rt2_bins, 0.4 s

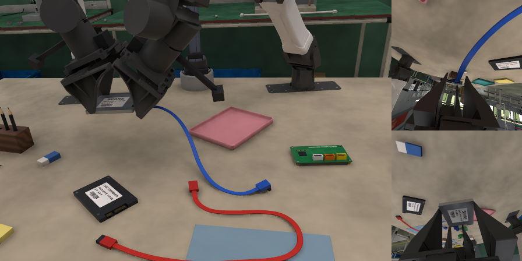R 355 -190 110, -2 36 -93, -99 15 8, 69. L 392 -88 102, -20 -67 -72, 98 -17 -11, 38. Camera 1007 39 362, -89 -5 -45, -2 100 -7

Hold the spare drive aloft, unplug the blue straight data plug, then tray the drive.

0 128 128 128 128 128 128 53 125 131 127 131 131 128 125
